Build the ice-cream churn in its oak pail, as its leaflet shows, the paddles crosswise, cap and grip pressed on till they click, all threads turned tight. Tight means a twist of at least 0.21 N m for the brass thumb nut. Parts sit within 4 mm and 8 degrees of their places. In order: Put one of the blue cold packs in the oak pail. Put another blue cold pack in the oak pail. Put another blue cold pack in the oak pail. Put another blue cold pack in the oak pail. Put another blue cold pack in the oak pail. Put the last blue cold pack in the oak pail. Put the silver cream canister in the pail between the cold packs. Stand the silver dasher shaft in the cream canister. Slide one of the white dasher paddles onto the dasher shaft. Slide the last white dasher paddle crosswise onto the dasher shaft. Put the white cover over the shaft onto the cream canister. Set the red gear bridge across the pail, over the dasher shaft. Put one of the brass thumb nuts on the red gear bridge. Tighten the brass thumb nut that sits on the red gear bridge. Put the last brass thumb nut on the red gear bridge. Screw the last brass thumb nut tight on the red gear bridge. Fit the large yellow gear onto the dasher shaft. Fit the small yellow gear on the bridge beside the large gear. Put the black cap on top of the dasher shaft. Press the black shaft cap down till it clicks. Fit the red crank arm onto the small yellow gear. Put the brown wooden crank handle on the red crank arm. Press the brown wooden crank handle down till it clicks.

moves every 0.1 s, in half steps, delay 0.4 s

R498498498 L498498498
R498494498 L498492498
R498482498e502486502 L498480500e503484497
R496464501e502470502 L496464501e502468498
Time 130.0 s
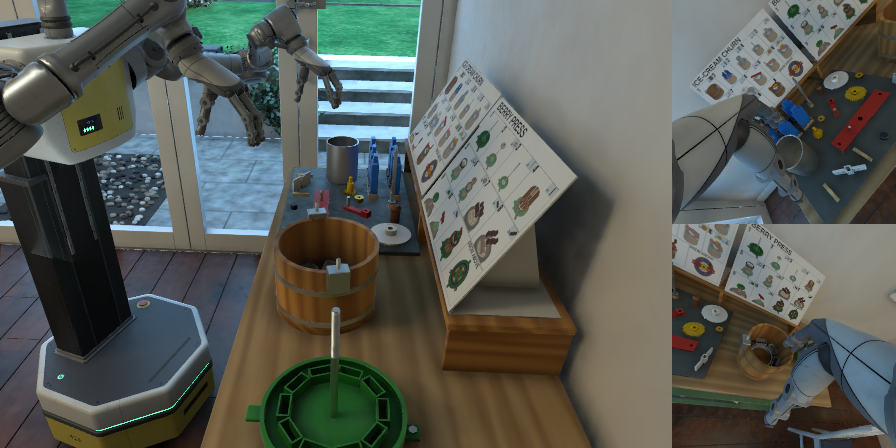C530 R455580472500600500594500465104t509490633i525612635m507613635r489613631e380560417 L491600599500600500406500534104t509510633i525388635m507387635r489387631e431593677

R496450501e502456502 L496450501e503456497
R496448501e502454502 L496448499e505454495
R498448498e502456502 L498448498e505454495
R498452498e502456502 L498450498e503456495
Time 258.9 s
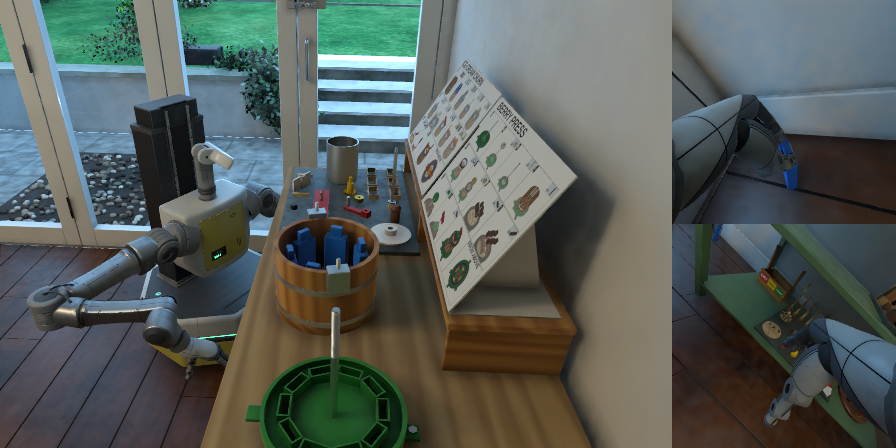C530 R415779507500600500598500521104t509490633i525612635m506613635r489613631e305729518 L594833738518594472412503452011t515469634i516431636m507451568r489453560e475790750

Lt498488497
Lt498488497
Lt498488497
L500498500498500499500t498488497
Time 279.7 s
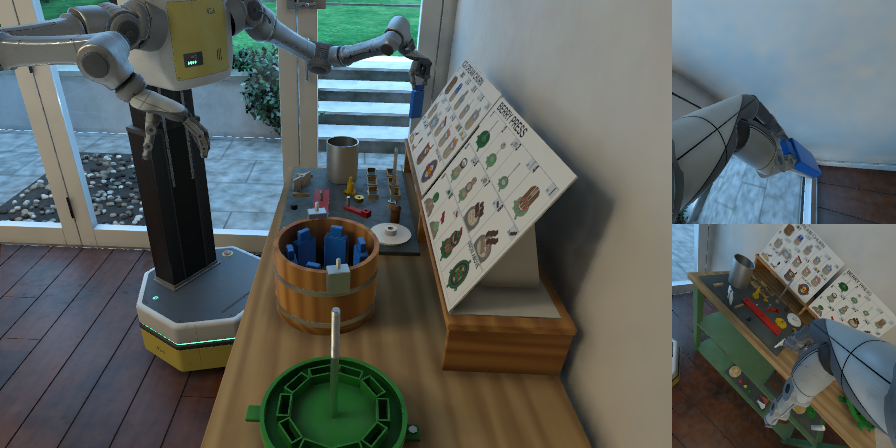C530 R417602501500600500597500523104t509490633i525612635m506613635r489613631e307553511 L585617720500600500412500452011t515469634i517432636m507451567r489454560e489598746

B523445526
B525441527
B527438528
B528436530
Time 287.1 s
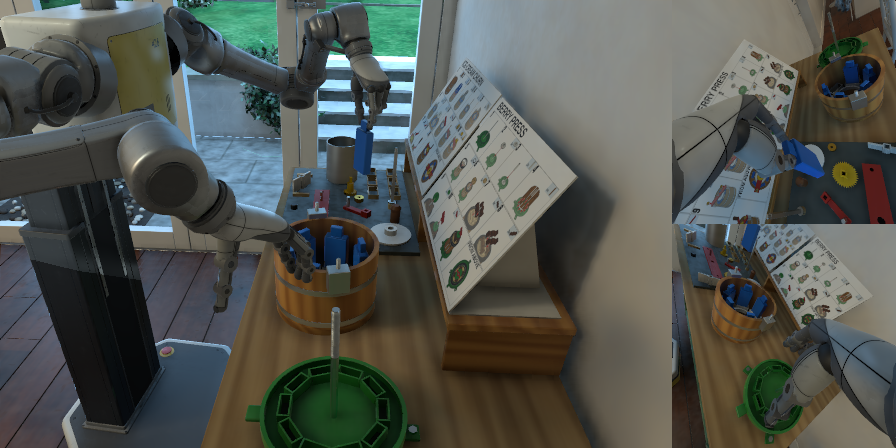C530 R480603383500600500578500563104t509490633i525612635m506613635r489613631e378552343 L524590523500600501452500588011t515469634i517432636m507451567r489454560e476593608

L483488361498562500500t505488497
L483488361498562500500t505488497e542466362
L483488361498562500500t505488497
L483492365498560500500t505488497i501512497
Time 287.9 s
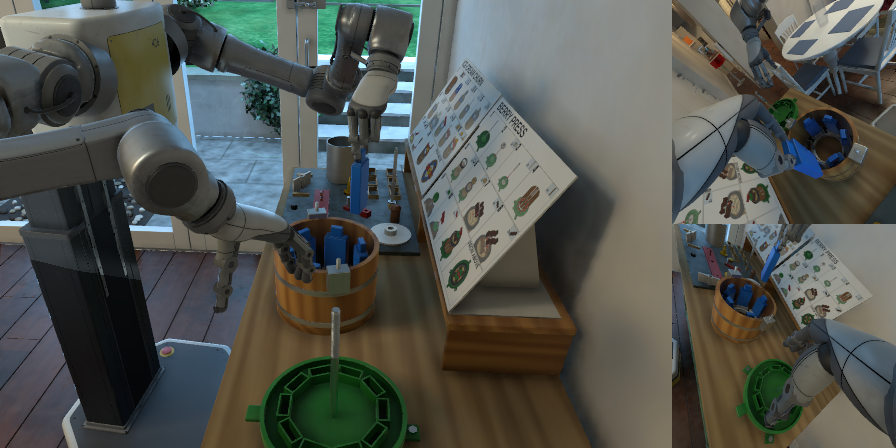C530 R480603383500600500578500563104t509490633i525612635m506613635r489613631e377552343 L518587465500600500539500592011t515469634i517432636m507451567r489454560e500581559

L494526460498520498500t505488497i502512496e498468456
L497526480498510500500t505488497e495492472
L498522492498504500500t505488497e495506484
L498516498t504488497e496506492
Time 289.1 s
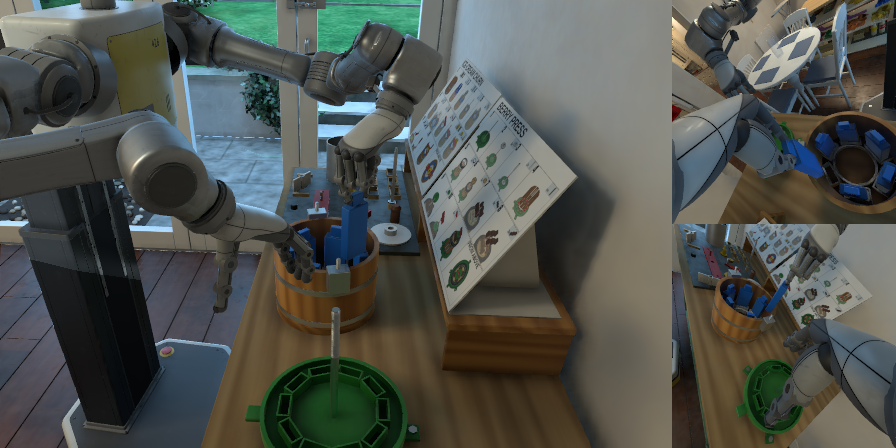C530 R480603383500600500578500563104t509490633i525612635m506613635r489613631e377552343 L515595438499600499572502569011t515469634i516432636m507451567r489454560e501567530

L496498506t504488497
Lt504488497
Lt504488497
L498498502t504488497
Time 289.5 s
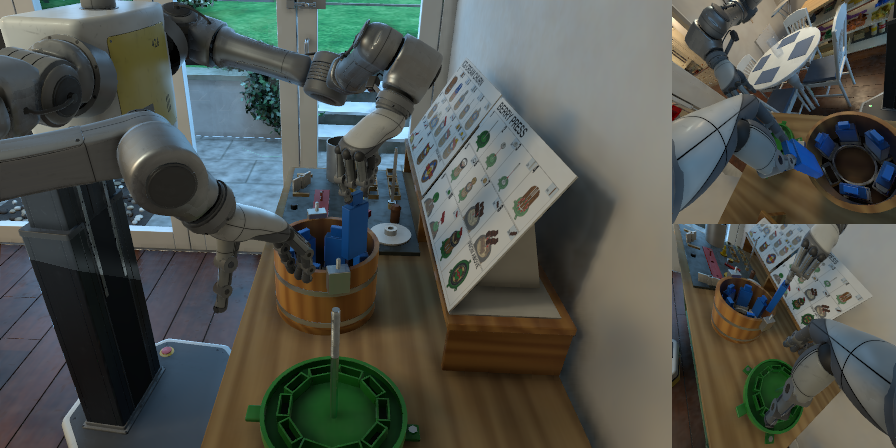C530 R480603383500600500578500563104t509490633i525612635m506613635r489613631e377552343 L515595439499600499572502569011t515469634i516432636m507451567r489454560e501567530

L498502502t504488497
L496510502t504488497
L494524504t504488497
L494536504t504488497
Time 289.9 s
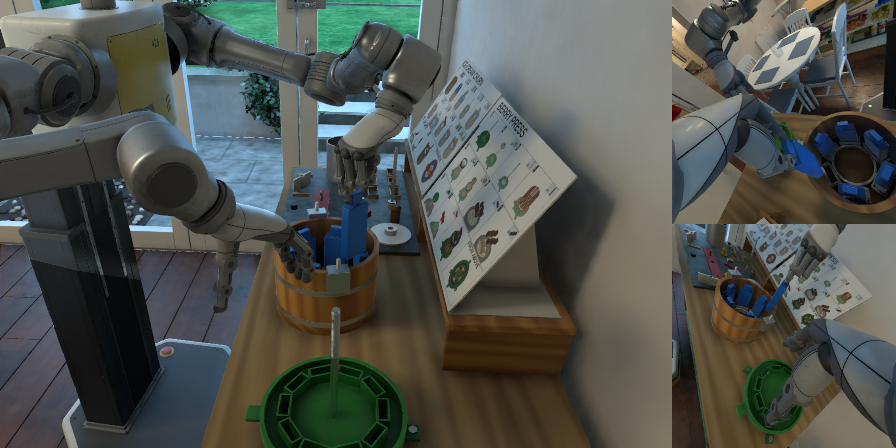C530 R480603383500600500578500563104t509490633i525612635m506613635r489613631e377552343 L515595439499600499572502569011t515469634i516432636m507451567r489454560e501567531

L496550504500502500500t504488497
L496562502t504488497
L496568502t504488497
L496566504t504488497
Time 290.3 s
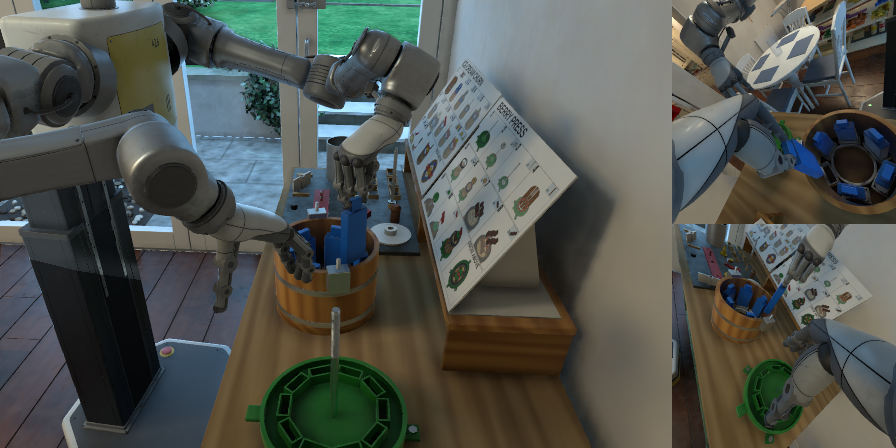C530 R480603383500600500578500563104t509490633i525612635m506613635r489613631e377552343 L515599439499600499572502569011t515469634i516432636m507451567r489454560e501569531

L498562504t504488497
L498552504t504488497
L498542502t504488497
L498534502t504488497
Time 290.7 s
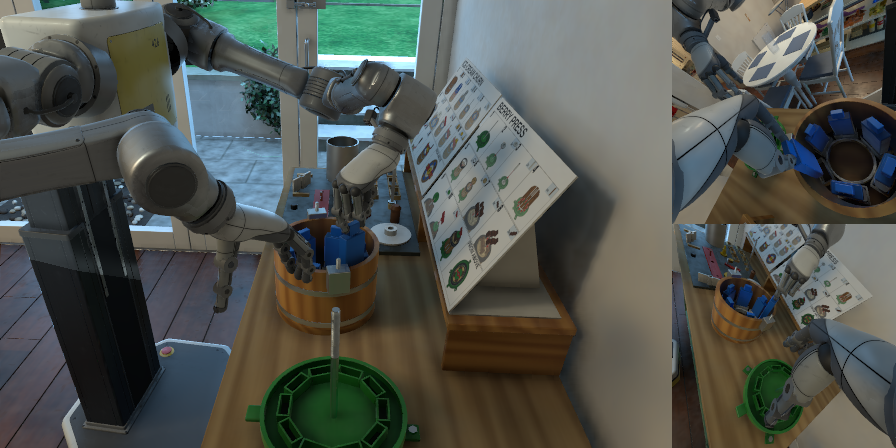C530 R480603383500600500578500563104t509490633i525612635m506613635r489613631e377552343 L514612439499600499573502568011t515469634i516432636m507451567r489454560e499576531

L498528502t504488497
L498524504t504488497
L498520504t504488497
L498516502t504488497
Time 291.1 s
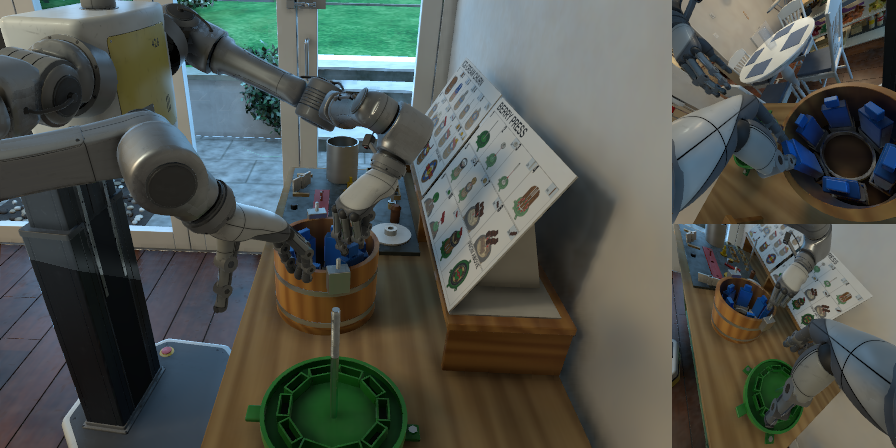C530 R480603383500600500578500563104t509490633i525612635m506613635r489613631e377552343 L515623439499600499573502568011t515469634i516432636m507451567r489454560e497582531

L496510502t504488497
L496506502t504488497
Lt504488497
Lt504488497
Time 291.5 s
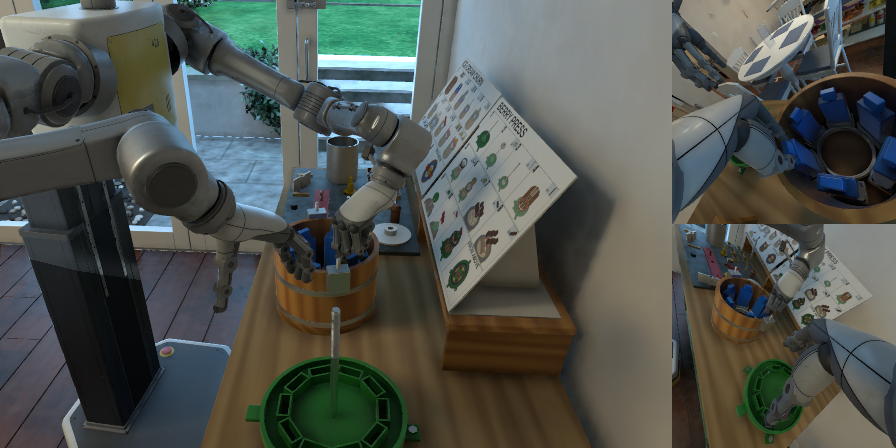C530 R480603383500600500578500563104t509490633i525612635m506613635r489613631e377552343 L515629439499600499573502568011t515469634i516432636m507451567r489454560e495585531

hold
hold
L498498502t502492498i501508498
Lt500498500i500502500
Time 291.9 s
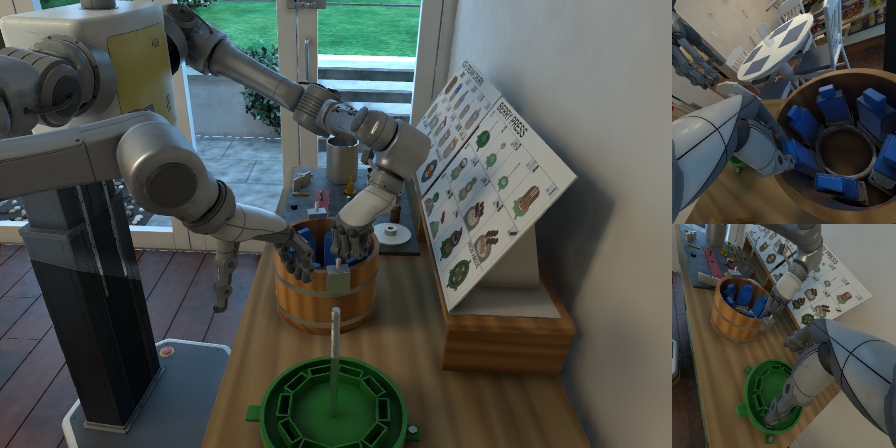C530 R480603383500600500578500563104t509490633i525612635m506613635r489613631e377552343 L514630439499600499573502568011t515469634i516432636m507451567r489454560e495586531

Lt500501500i500499500
hold
Lt500501500i500499500
Li500499500
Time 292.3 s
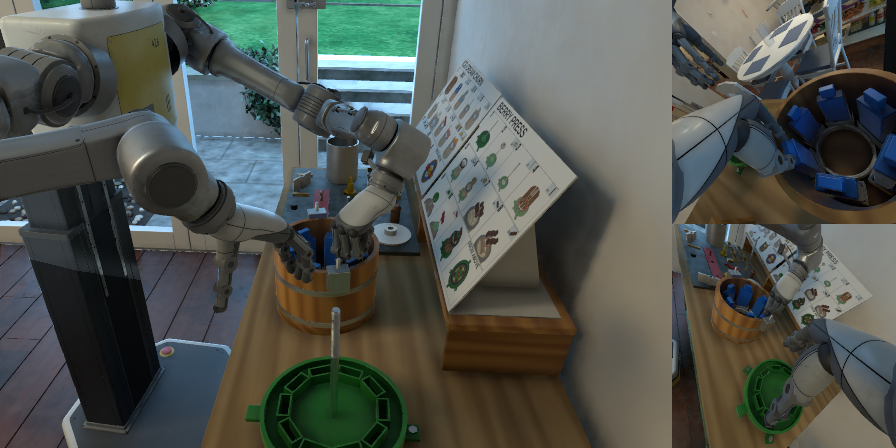C530 R480603383500600500578500563104t509490633i525612635m506613635r489613631e377552343 L514630439499600499573502568012t515469634i516432636m507451567r489454560e495586531

Lt500503500i500497500
Lt499505500i500494500m500500502r500501504
Lm500501508r500501506
Lt500502500m500502508r500501507
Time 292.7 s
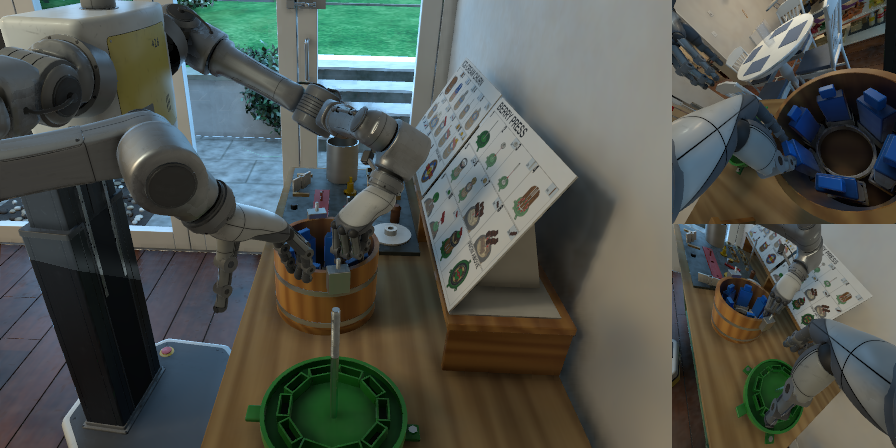C530 R480603383500600500578500563104t509490633i525612635m506613635r489613631e377552343 L514630439499600499573502568014t515471634i516430636m507451567r489454560e495586531

Lm499502508r500501506
Lt500499500m499500506r500501505
Li500501499m500500502
Lt500499500m500499502r500501502
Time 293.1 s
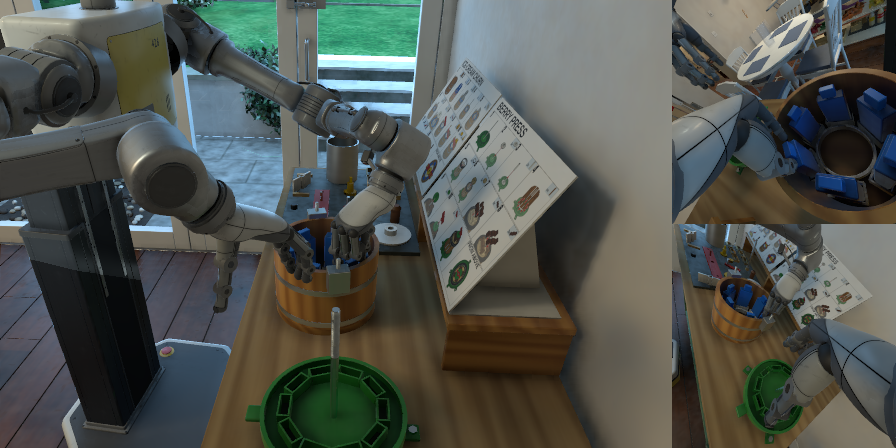C530 R480603383500600500578500563104t509490633i525612635m506613635r489613631e377552343 L514630439499600499573502568021t514476634i516424636m507452572r489455565e495586531

Lm500500502
hold
L498492504m500500501
L498472506
L499454514500498500500
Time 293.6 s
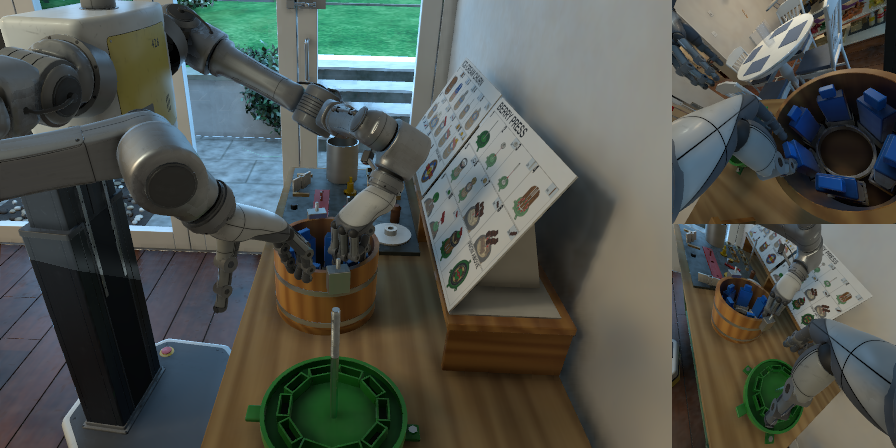C530 R480603383500600500578500563104t509490633i525612635m506613635r489613631e377552343 L514630439499600499573502568020t514475634i517424635m507453579r489456571e495586531

L496458538500494500500
L497474568500488500500e513506573
L496486600500482500500
L497488622500478502500
L497490634500476502500
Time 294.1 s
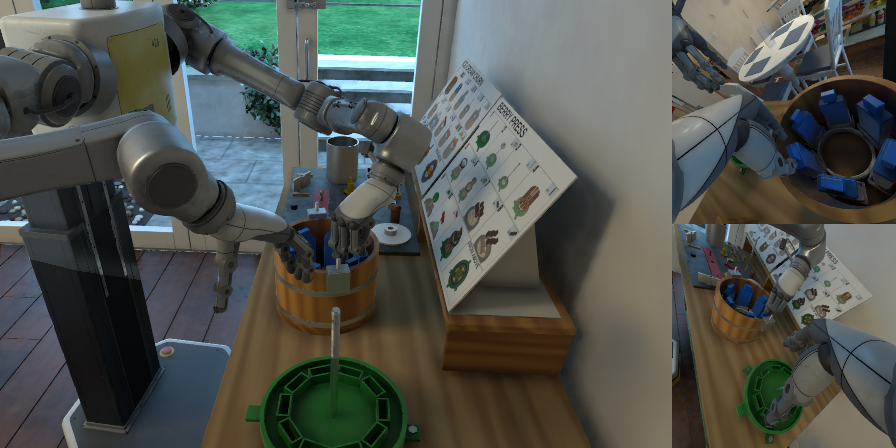C530 R480603383500600500578500563104t509490633i525612635m506613635r489613631e377552343 L514625440499600499573501569020t514475634i517424635m507453580r489457571e496584532

L495492638500476502500
L494492640500476502500
L496492640500476502500
L496492640502474502500
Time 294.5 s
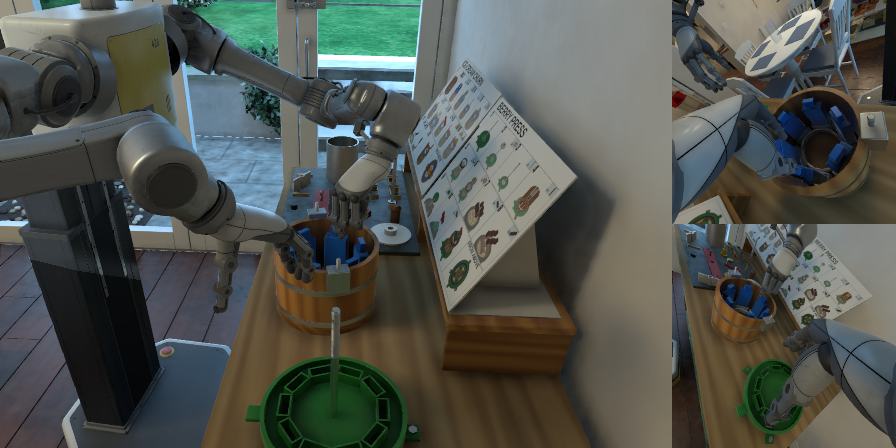C530 R480603383500600500578500563104t509490633i525612635m506613635r489613631e377552343 L514621458500600499564501577020t514475634i516424635m507453580r489457571e497588554

L496492640502474502500
L496492640500476502500
L496492640500476502500
L496492640500476502500
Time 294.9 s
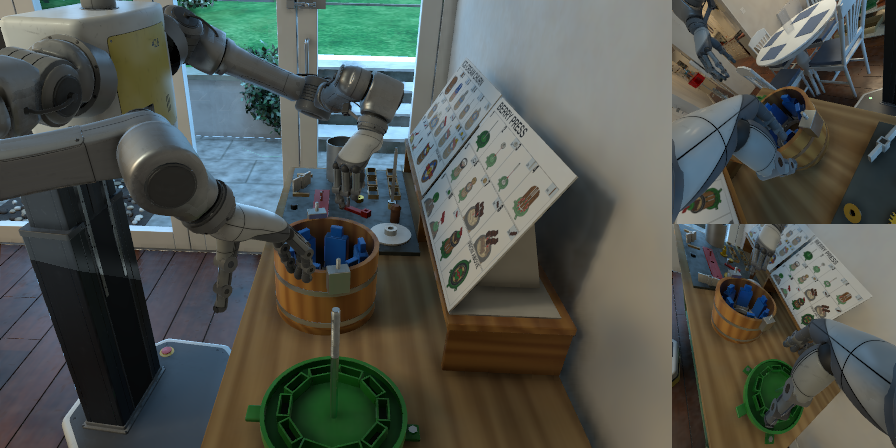C530 R480603383500600500578500563104t509490633i525612635m506613635r489613631e377552343 L513620486500600498549502587020t514475634i516424635m507453580r489457571e491592583

L496492642502476502500
L496492640502476500500
L496490640500474500500
L496492640500474500500
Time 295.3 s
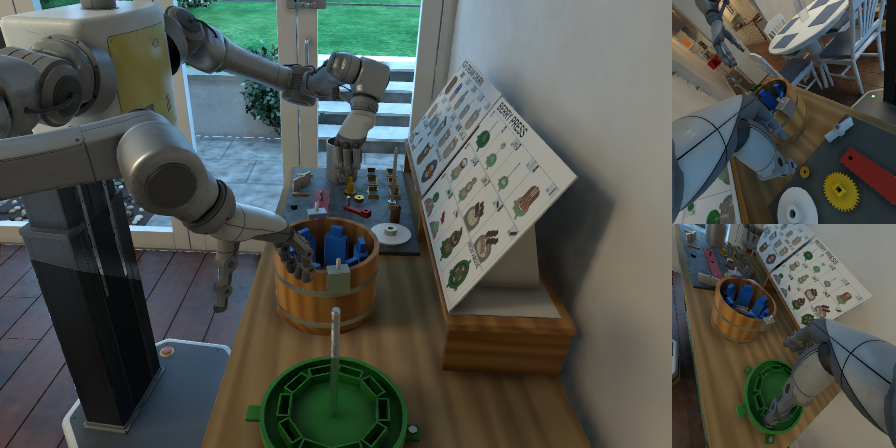C530 R480603383500600500578500563104t509490633i525612635m506613635r489613631e377553343 L513618515500600497532503595020t514475634i516424635m507453580r489457571e478590609

L494492640502474502500
L497492638502476502500
L497492638500476500500
L497492638500476500500
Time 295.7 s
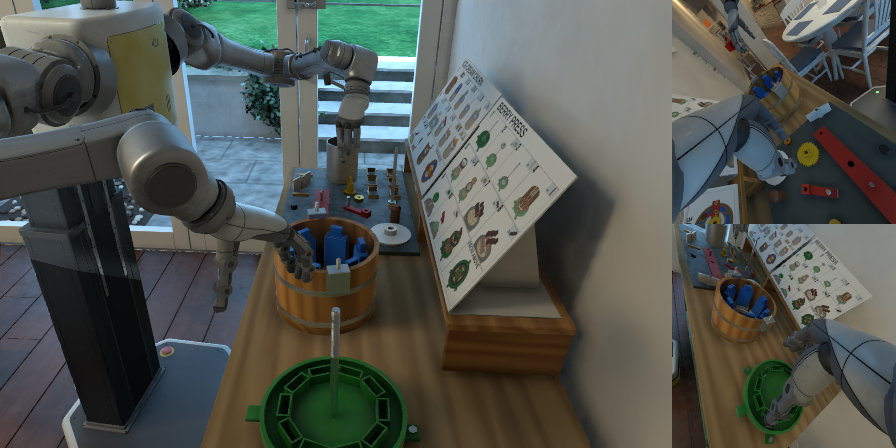C530 R480603383500600500578500563104t509490633i525612635m506613635r489613631e377553343 L512616544501600497515503599020t514475634i516424635m507453580r489457571e459583631

L495490634502476500500
L495492624502478502500
L496498608502480502500
L497516580502486500500
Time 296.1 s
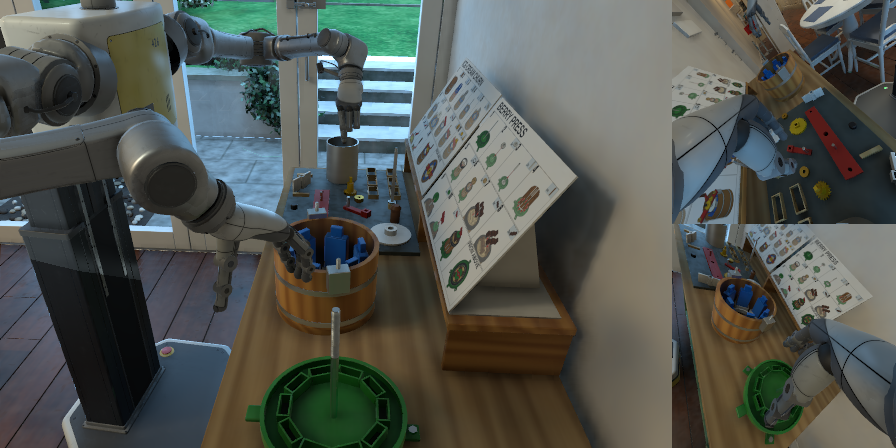C530 R480603383500600500578500563104t509490633i525612635m506613635r489613631e377553343 L512615573501600497497503600020t514475634i516424635m507453580r489457571e439571644

L498534552502490500500
L499546526
L498544508
L498526500
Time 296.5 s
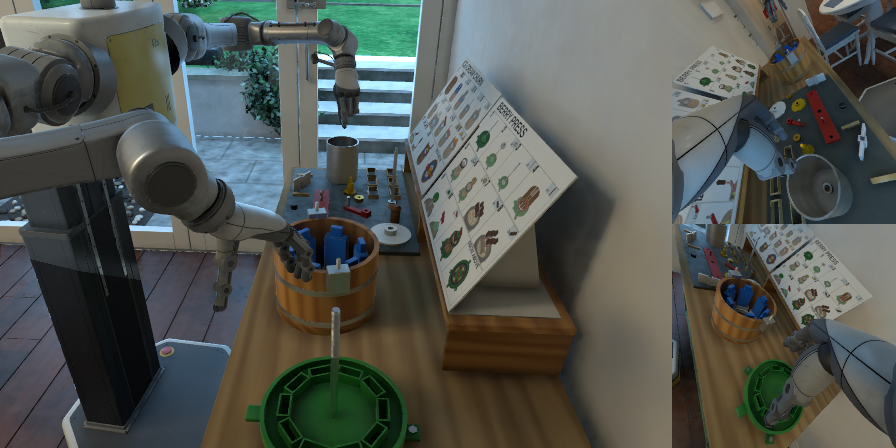C530 R480602383500600500578500563104t509490633i525612635m506613635r489613631e378553343 L511613599501600497481503598020t514475634i516424635m507453580r489457571e426562650

hold
hold
hold
hold
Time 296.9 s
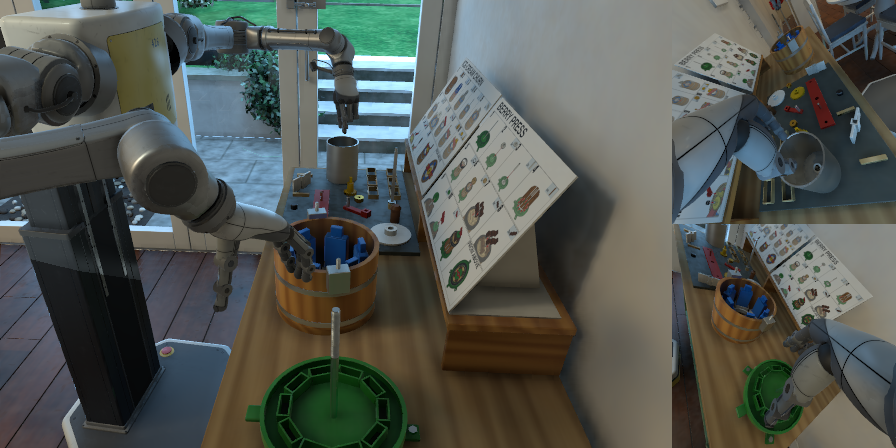C530 R480603383500600500578500563104t509490633i525612635m506613635r489613631e378552343 L511622606501600497476503597020t514475634i516424635m507453580r489457571e423565650

hold
L498500498
hold
L498498498
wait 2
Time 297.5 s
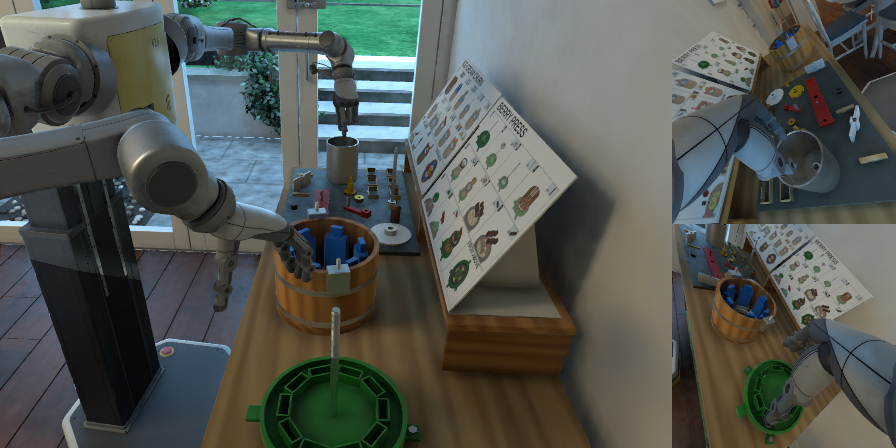C530 R480603383500600500578500563104t509490633i525612635m506613635r489613631e378552343 L511623606501600498476502597020t514475634i516424635m507453580r489457571e423566650

hold
Lt500501500i500498501m500500501
Lt498509501i501489502m499498514
Lt496522501i504477502m498487536
Lt495530499i506473500m498457550
Lt496527497i505478498m499443539
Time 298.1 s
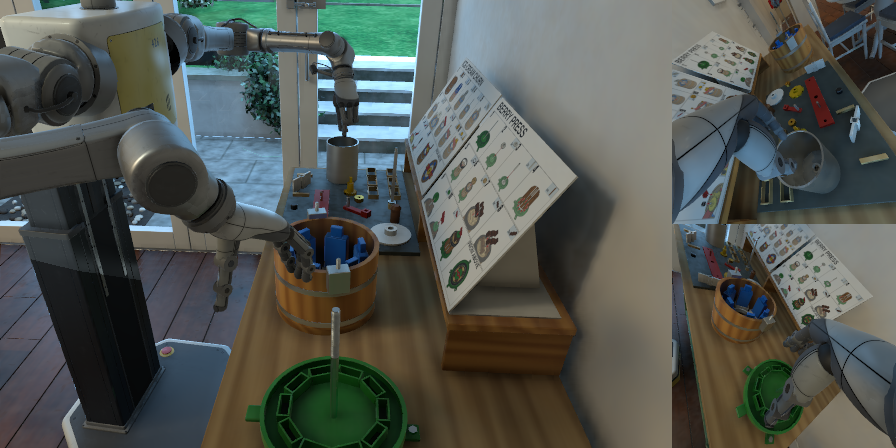C530 R480603383500600500578500563104t509490633i525612635m506613635r489613631e378552343 L511623606501600498476502597020t514475634i516424635m507453580r489457571e424566650

Li506485497m502448519
Lm502471503
Lt500502500m502488500
hold
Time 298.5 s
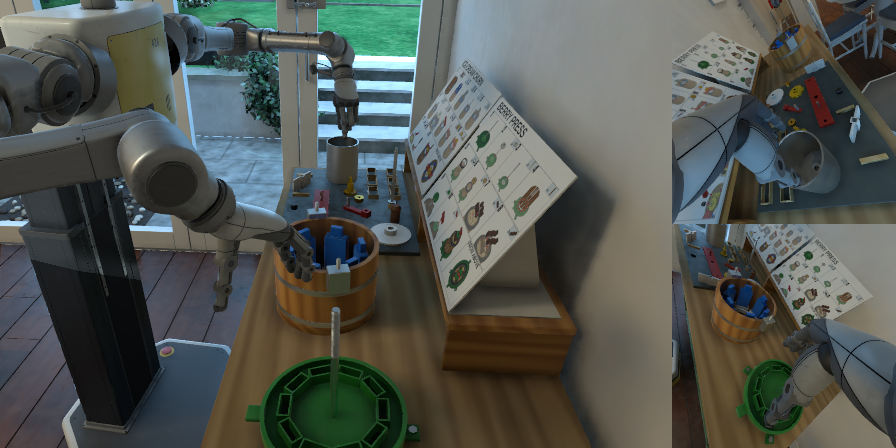C530 R480603383500600500578500563104t509490633i525612635m506613635r489613631e378552343 L511623606501600498476502597069t510499635i521398637m505429626r489457571e424566650

hold
L498502500
L498518500
L498534500
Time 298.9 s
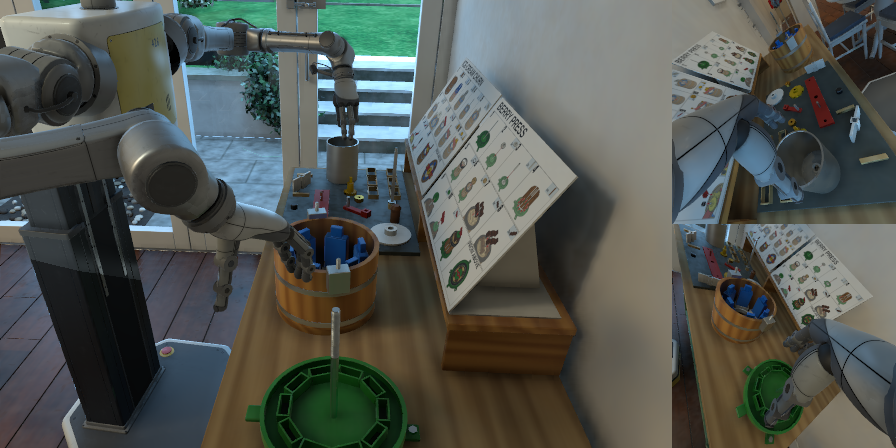C530 R480603383500600500578500563104t509490633i525612635m506613635r489613631e378552343 L511623606501600498476502597104t509511633i526388635m507388635r489457571e424566650

L496538500
L498530500
L498524500
L498520500
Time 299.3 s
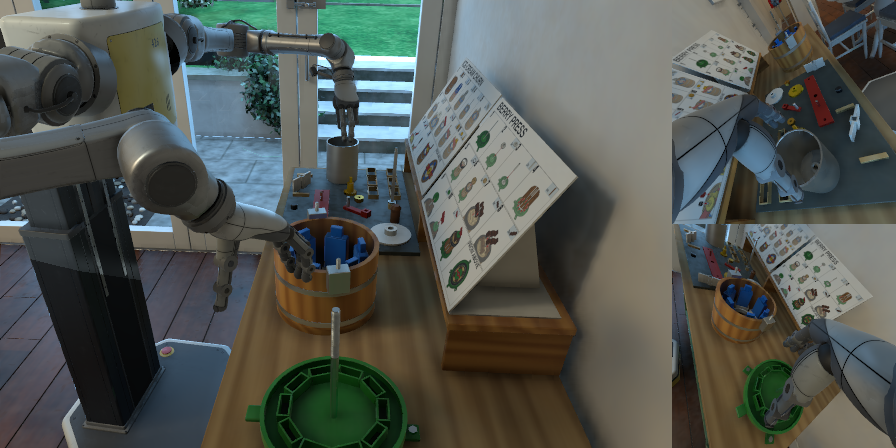C530 R480603383500600500578500563104t509490633i525612635m506613635r489613631e378552343 L511625606501600498476502597104t509510633i526388635m507388635r489457571e424567649

L498512500
hold
hold
Lt500497501i500505501m500502500
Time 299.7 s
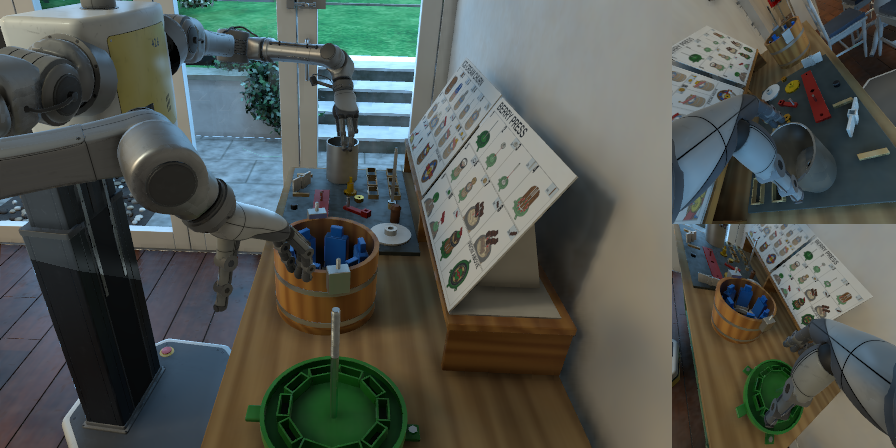C530 R480602383500600500578500563104t509490633i525612635m506613635r489613631e378552343 L511632606501600498476502597104t509510633i526388635m507388635r489457571e424571649

Lt501494501i500508501m500505500
Lt500498500m500505500
Lt500501500i500505500m500505500
Li500499500m500505500
Lm500505500
Lm500501500
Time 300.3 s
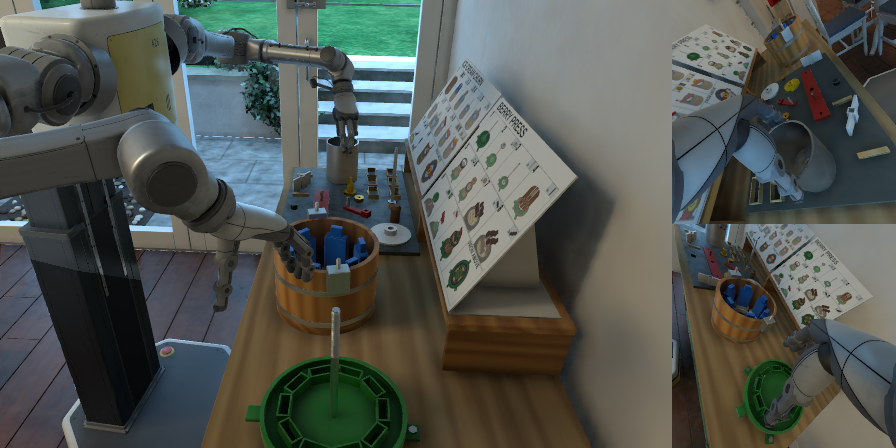C530 R480603383500600500578500563104t509490633i525612635m506613635r489613631e378552343 L511633606501600498476502597102t509509633i526392635m507390635r489457571e424572648

Lt500488503i499506501m500504501r500500499
Lt501478504i499511501m500509500r500500497
Lt501471503i499514501m500514500
Lt500473503i499514501r500500497
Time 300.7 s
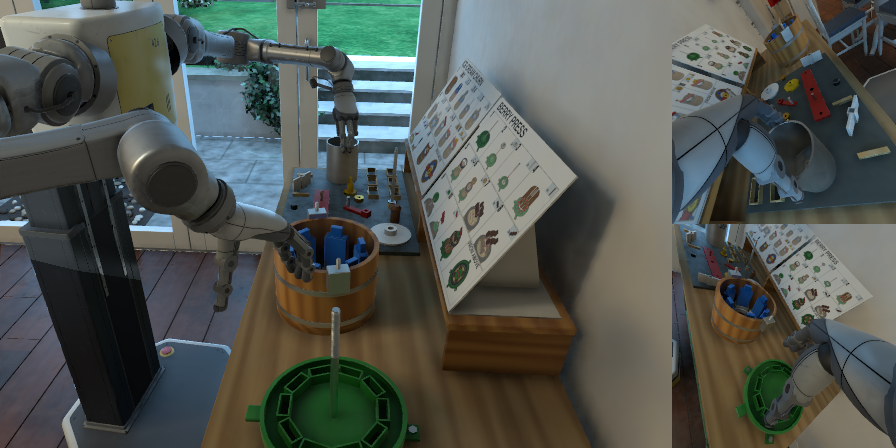C530 R480603383500600500578500563104t509490633i525612635m506613635r489613631e378552343 L511633605501600498476502597100t509510633i526393635m507395635r489457571e424572648

Lt500475502m500515499r500500497
Lt499476502r500500497
Lt499476502r500500497
Lt499475503r500499497
L498496498t499475503r500499497
